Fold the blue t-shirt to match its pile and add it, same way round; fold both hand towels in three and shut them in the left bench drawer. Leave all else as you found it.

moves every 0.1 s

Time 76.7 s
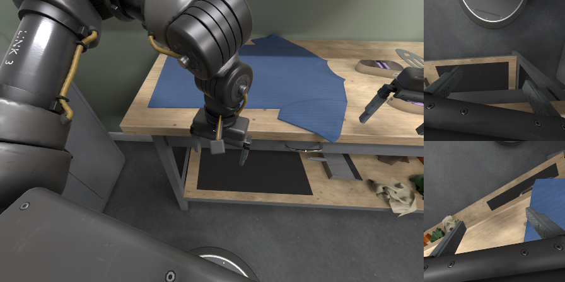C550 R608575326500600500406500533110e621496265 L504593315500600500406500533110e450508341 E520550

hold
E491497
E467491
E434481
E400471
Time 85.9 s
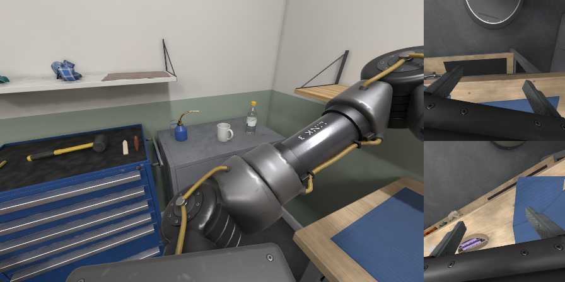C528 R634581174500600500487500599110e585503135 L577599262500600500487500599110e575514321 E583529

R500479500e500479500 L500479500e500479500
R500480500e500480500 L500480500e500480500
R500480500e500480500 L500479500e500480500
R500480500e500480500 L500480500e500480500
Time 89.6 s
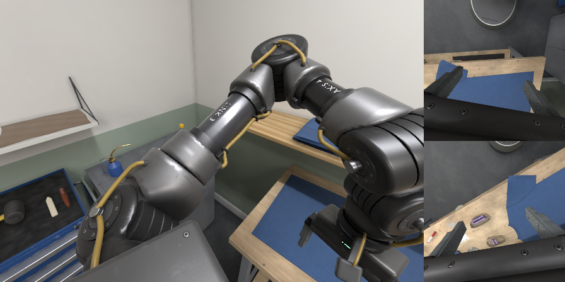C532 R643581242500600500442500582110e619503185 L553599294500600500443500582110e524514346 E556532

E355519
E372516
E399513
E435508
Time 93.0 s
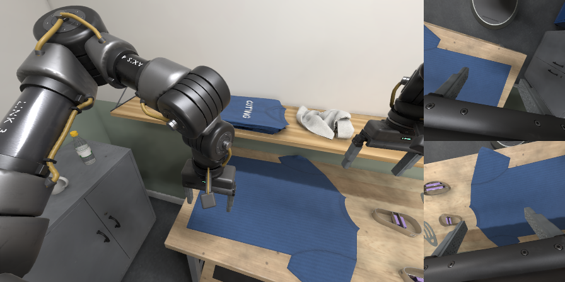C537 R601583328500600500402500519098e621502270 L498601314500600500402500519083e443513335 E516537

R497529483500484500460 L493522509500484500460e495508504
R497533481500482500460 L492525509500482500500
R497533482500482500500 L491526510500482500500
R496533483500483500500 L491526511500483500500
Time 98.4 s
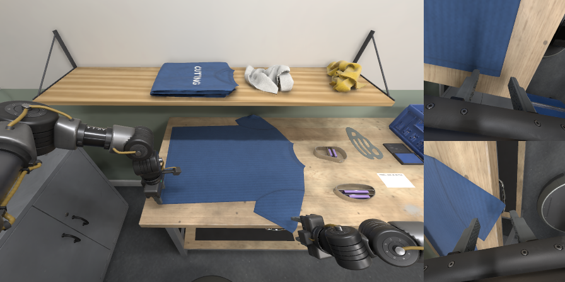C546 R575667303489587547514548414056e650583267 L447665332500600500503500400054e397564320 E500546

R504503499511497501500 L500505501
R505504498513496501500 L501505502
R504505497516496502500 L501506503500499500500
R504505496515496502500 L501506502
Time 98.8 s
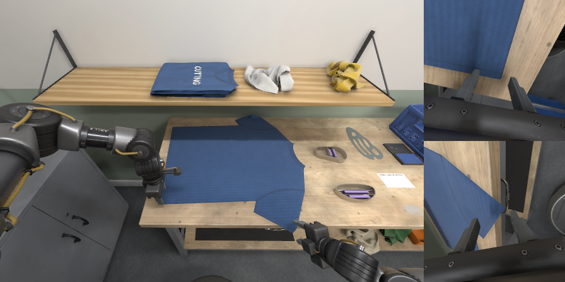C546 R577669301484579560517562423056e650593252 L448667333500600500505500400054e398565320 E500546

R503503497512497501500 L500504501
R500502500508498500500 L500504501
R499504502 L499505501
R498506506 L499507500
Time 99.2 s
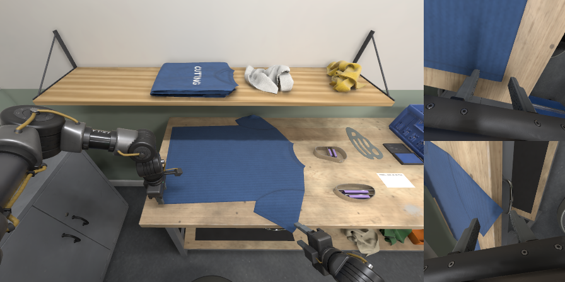C546 R577671300482571568519570431056e649597248 L448669334500600500505500400054e399567321 E500546

R497507508 L500509500
R498508508 L500510500
R498508508 L500510500
R498509508 L500510500
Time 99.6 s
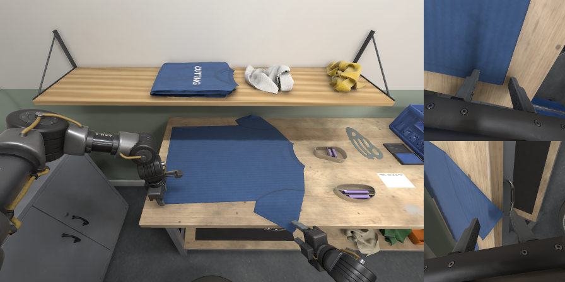C546 R577674303482571568519570432056e647599249 L448673334500600500505500400054e399570320 E500546

R497509508 L500511500
R498507507 L500509500
R498505505 L500506500
R499503503 L500504500
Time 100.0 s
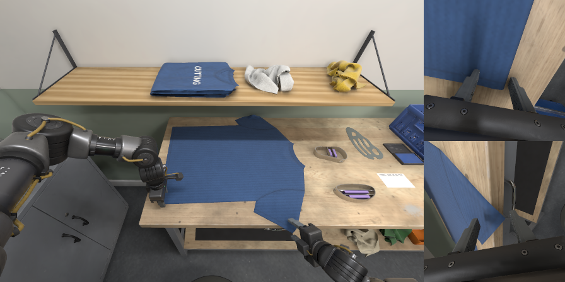C546 R576677306482571568519571432056e646600251 L448677334500600500505500400053e400572320 E500546

hold
hold
R500500500500500500497 L500502500500500499497
hold
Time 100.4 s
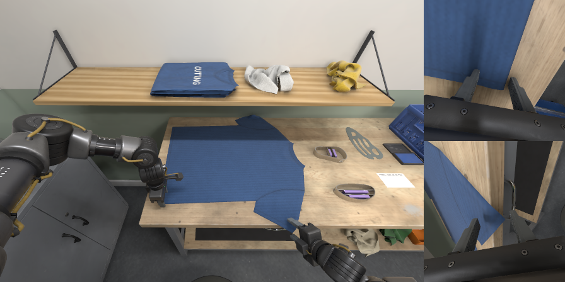C546 R576677307482571568519571432056e646601252 L448677334500600501505501400053e400572320 E500546

hold
R499500500500500500497 L500502498499500500497
hold
R500500501500500500497 L500502499499500500497
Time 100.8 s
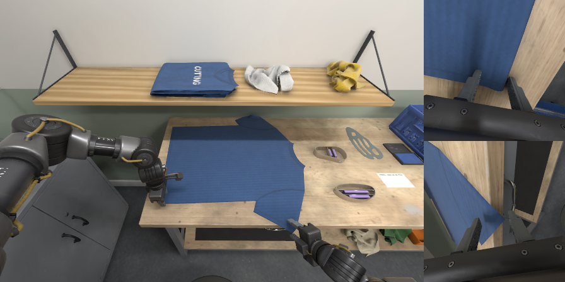C546 R575677306482571568519571432050e646601252 L448677334500600501505501400048e400572320 E500546

hold
R500500500500500500497 L500502499499500500497
hold
R500500500500500500497 L500502498499500500497
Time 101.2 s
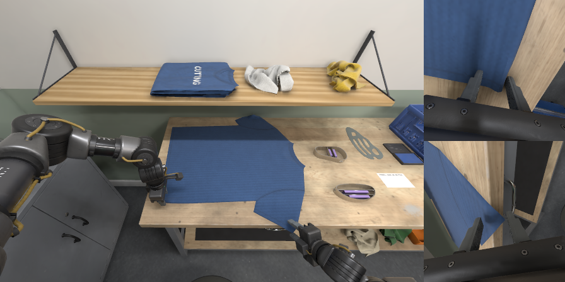C546 R576678306482571568519571432044e646601252 L448677334500600501505501400042e400572320 E500546

hold
R500500500500500500497 L500502498499500500497
hold
R499500500500500500497 L500502499499500500497
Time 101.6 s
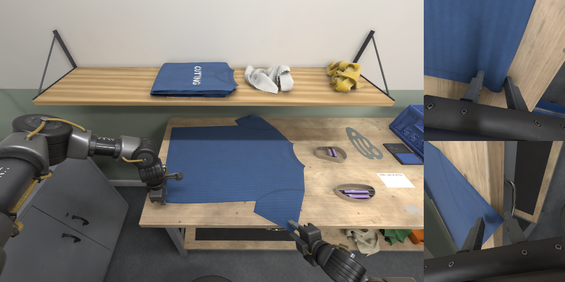C546 R576678306482571568519571432038e646601252 L448677334500600501506501400037e400572320 E500546

hold
R500499500500500500497 L499502499499500500497
hold
R500500500500500500497 L499502498499500500497
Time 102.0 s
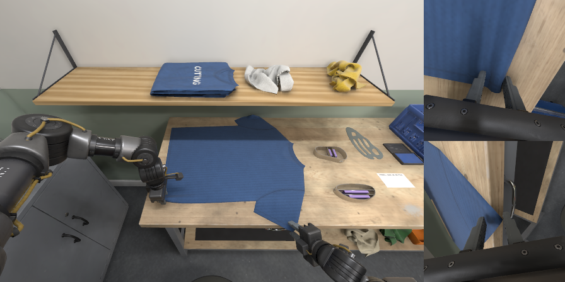C546 R576677306482571568519571432032e646600252 L448677334500600501505501400032e400572320 E500546

hold
R499500500500500500497 L500503498499500500497
hold
R500500500500500500497 L500502499499500500497
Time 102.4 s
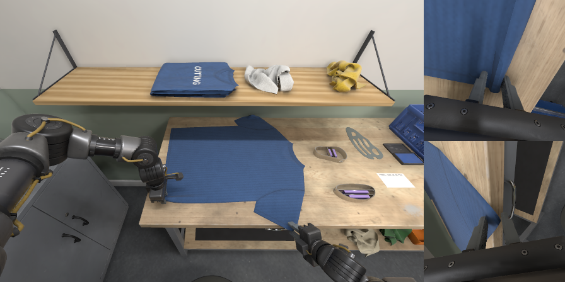C546 R575677306482571568519571432026e646601252 L448677334500600501506501400027e400572320 E500546

hold
R500500500500500500497 L499503499500500500497
hold
R499499500500500500497 L499502498499500500497
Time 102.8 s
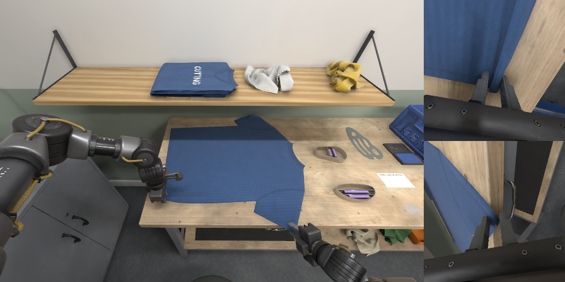C546 R575678306482571568519571432020e646601252 L448677334500600501506501400022e400572320 E500546

hold
R500500501500500500497 L500503499499500500497
hold
R500500500500500500497 L500502498499500500497
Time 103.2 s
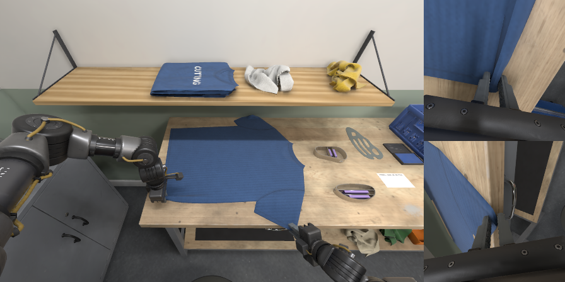C546 R576677307482571568519571432014e646601252 L448677334500600501506501400017e400572320 E500546

hold
R500500500500500500497 L499503499500500500497
hold
R500500500500500500497 L499502498499500500497
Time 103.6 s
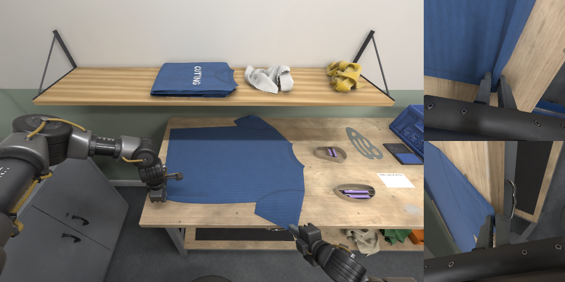C546 R576677307482571568519571432006e646601252 L448677334500600501506501400013e400572320 E500546

hold
L500503499499500500497
hold
L500503499500500500497
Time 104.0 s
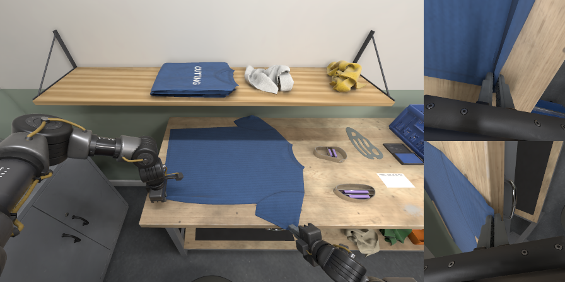C546 R576677307482571568519571432003e646601252 L448677334500600500506500400008e400572320 E500546

R500500500500500500507
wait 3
L500503499499500500507
hold
hold
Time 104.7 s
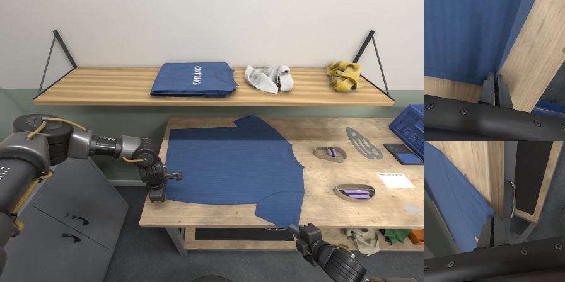C546 R576677307482571568519571432003e646600252 L448677334500600500506500400005e400572320 E500546

R499498495498501500490 L499500495500500500490
R499496490495501500500 L499497491
R500495483492502500500 L499494486
R501495478490503500500 L500492483
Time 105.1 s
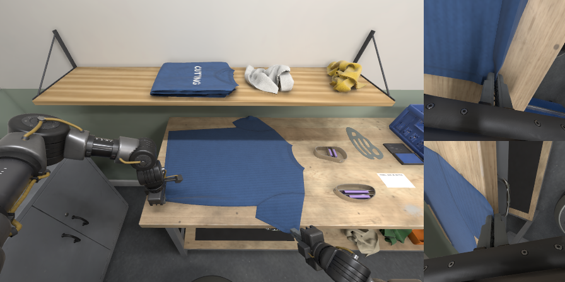C546 R576676301483576563517565426003e647599251 L448675329500600501506501400004e399572319 E500546

R501495475489503499500 L500494482
R500496474488503498500 L499497482
R500497475488503498500e503492506 L499498483
R500498475487504498500e504490509 L499499483
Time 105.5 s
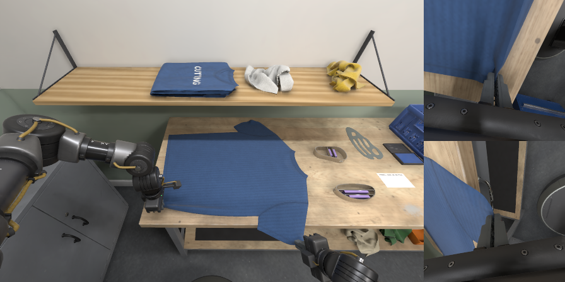C546 R576674291488586550515552416003e649596251 L448674323500600501506501400004e397572319 E500546

R500498476487504498500 L499499483
R499498475487503499500 L499499483
R499498474487503499500 L499499484
R499499474487503499500 L499499485
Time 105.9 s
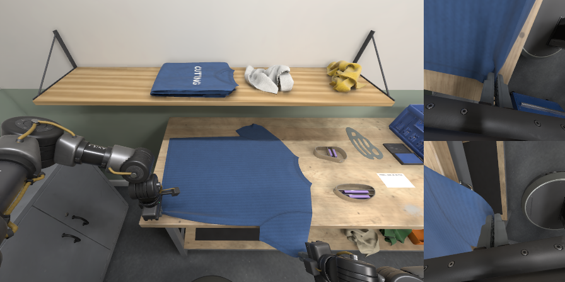C546 R576673282491593535511536407003e650589257 L448673316500600501506501400004e396572318 E500546

R498500474487503498500e489481559 L499500486
R500500475488503498500e476481573 L498500487
R503501475487503498500e464482582 L498500487
R505501475487503497500e453485583 L498499486e499500500
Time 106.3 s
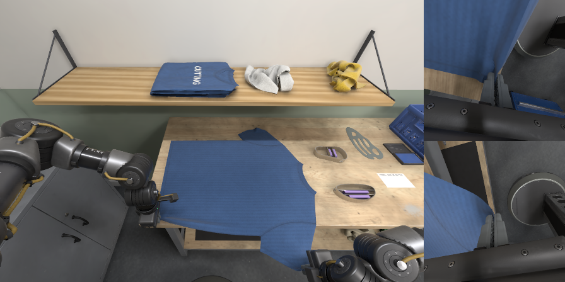C546 R575673272494598520508520402003e643582282 L447673310500600500506500400004e395573317 E500546

R506501477488503496500e454492568 L499499487e499500501
R505501482490502497500e463496546 L499500490e499500500
R503502489494501498500e476499526 L499500493
R502501495497501499500e487500513
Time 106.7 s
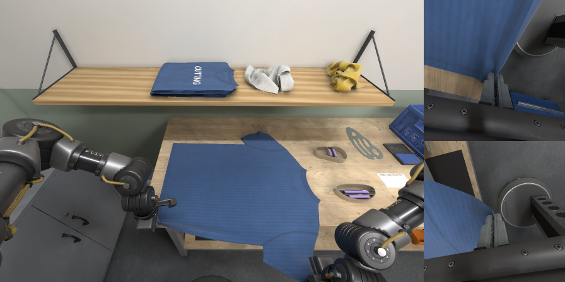C546 R577673266498600509505509401003e630581300 L447673306500600500506500400004e395574317 E500546

R501501498e495500505
Re498500502
hold
L500500500
hold
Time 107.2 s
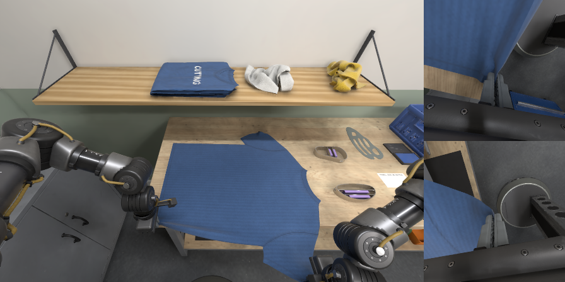C546 R577673266498600509505509401003e628580301 L447673306500600500505500400004e395573317 E500546

hold
R499498500497500500500e495496507
R500495501493500500500e491488512 L500498500499500500500
R500491503488500499500e490480518 L500497500
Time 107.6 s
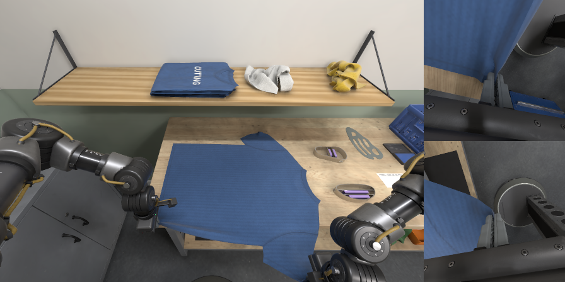C546 R577672266498600502505502400003e627579303 L447673306500600500505500400004e395573318 E500546

R501488506485500499500e492474514 L500496501498501500500
R501486508484500499500e498471510 L501496501498501500500
R501484509483501499500e503473504 L501495501498501500500
R501482511483501499500e505476501 L501495501498501500500
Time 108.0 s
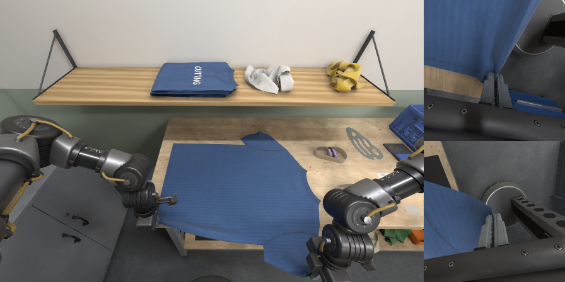C546 R577666269499598480504480402003e626568307 L447671306500600497504497400004e395572318 E500546

R501480512484500499500e504480500 L500494502498500500500
R500478514486500499500e504484499 L500494503498500500500
R499477516488500499500e504486499 L500494503497500500500
R499474520491500500500e504485498 L500494504497500500500
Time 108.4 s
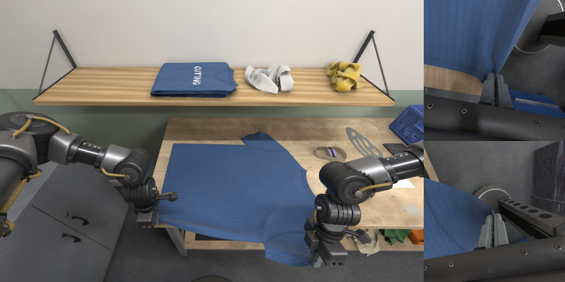C546 R577656276500592462504462408003e628561307 L447668308500600493504493400004e395569318 E500546

R500472524494500500500 L500494505496500500500
R501470527495500500500 L500493506496500500500
R500470529495500500500 L500493507496500500500
R500473530496500500500 L500495508496500500500
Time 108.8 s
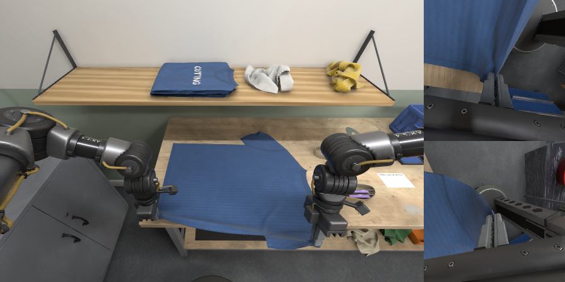C546 R577644287500590455504455411003e628551307 L447666311500599488504488401004e395567319 E500546

R500476532 L500496508496500500500
R501480534500500500500 L500497509495500500500
R500483536503500500500 L500497509495500500500
R500484538504500499500 L500497509495500500500
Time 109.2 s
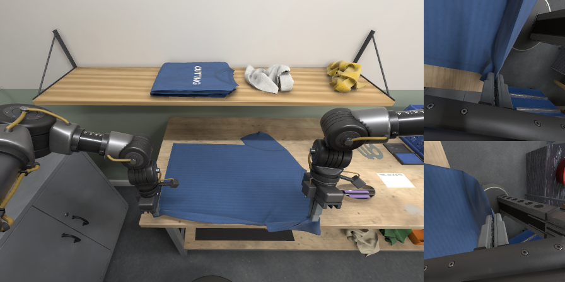C546 R577635302500590457504457410003e626543308 L447664314500598481504481402004e396565319 E500546

R500485539505500499500e488483507 L500497509495500500500
R501489539505500500500e489485506 L499498509495500500500
R500494539505500500500 L500499509494500500500
R501499541506500500500 L500500509493500500500
